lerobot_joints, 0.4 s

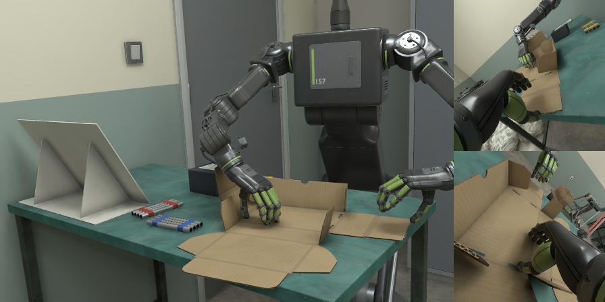R joints 57 20 -59 55 88 -66 -64, 560 -78 15, 0 2 -100, 11 99 2, 64, tips 17 8 124, 20 93 125, 5 82 124, -12 82 122, -27 84 109. L joints 34 41 -29 62 113 -77 -84, 501 245 42, 4 -45 -89, -24 86 -45, 60, tips 15 -9 124, 21 -84 125, 4 -85 126, -12 -85 121, -27 -83 111. Torso joints 422. Base. Camera 1549 375 399, -86 -47 -19, -46 88 -6
{"right_j1.pos": 56.7, "right_j2.pos": 19.7, "right_j3.pos": -59.2, "right_j4.pos": 55.0, "right_j5.pos": 88.5, "right_j6.pos": -66.2, "right_j7.pos": -64.3, "right_grip.pos": 67, "right_thumb_x.pos": 16.8, "right_thumb_y.pos": 8.5, "right_thumb_z.pos": 124.4, "right_index_x.pos": 20.3, "right_index_y.pos": 93.2, "right_index_z.pos": 125.0, "right_middle_x.pos": 4.6, "right_middle_y.pos": 82.4, "right_middle_z.pos": 123.7, "right_ring_x.pos": -12.4, "right_ring_y.pos": 82.1, "right_ring_z.pos": 121.8, "right_little_x.pos": -27.2, "right_little_y.pos": 84.0, "right_little_z.pos": 109.2, "left_j1.pos": 34.4, "left_j2.pos": 40.7, "left_j3.pos": -29.2, "left_j4.pos": 62.5, "left_j5.pos": 112.5, "left_j6.pos": -76.5, "left_j7.pos": -84.1, "left_grip.pos": 63, "left_thumb_x.pos": 15.3, "left_thumb_y.pos": -9.2, "left_thumb_z.pos": 124.0, "left_index_x.pos": 20.9, "left_index_y.pos": -84.2, "left_index_z.pos": 125.1, "left_middle_x.pos": 4.4, "left_middle_y.pos": -84.6, "left_middle_z.pos": 125.5, "left_ring_x.pos": -12.4, "left_ring_y.pos": -84.9, "left_ring_z.pos": 121.4, "left_little_x.pos": -27.0, "left_little_y.pos": -83.5, "left_little_z.pos": 110.7, "t1.pos": 421.8, "forward.pos": 0.0, "left.pos": 0.0, "turn_left.pos": 0.0}

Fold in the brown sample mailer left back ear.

{"right_j1.pos": 56.2, "right_j2.pos": 18.5, "right_j3.pos": -60.2, "right_j4.pos": 52.6, "right_j5.pos": 87.5, "right_j6.pos": -65.9, "right_j7.pos": -65.3, "right_grip.pos": 52, "right_thumb_x.pos": 15.5, "right_thumb_y.pos": 25.9, "right_thumb_z.pos": 123.2, "right_index_x.pos": 20.9, "right_index_y.pos": 81.6, "right_index_z.pos": 125.9, "right_middle_x.pos": 3.9, "right_middle_y.pos": 81.7, "right_middle_z.pos": 124.7, "right_ring_x.pos": -12.5, "right_ring_y.pos": 81.9, "right_ring_z.pos": 121.8, "right_little_x.pos": -27.4, "right_little_y.pos": 84.0, "right_little_z.pos": 109.2, "left_j1.pos": 34.8, "left_j2.pos": 40.1, "left_j3.pos": -29.5, "left_j4.pos": 60.9, "left_j5.pos": 112.3, "left_j6.pos": -77.0, "left_j7.pos": -84.8, "left_grip.pos": 63, "left_thumb_x.pos": 15.4, "left_thumb_y.pos": -8.9, "left_thumb_z.pos": 124.0, "left_index_x.pos": 20.9, "left_index_y.pos": -83.7, "left_index_z.pos": 125.2, "left_middle_x.pos": 4.4, "left_middle_y.pos": -84.5, "left_middle_z.pos": 125.6, "left_ring_x.pos": -12.4, "left_ring_y.pos": -85.3, "left_ring_z.pos": 121.3, "left_little_x.pos": -28.0, "left_little_y.pos": -86.6, "left_little_z.pos": 109.5, "t1.pos": 421.3, "forward.pos": 0.0, "left.pos": 0.0, "turn_left.pos": 0.0}
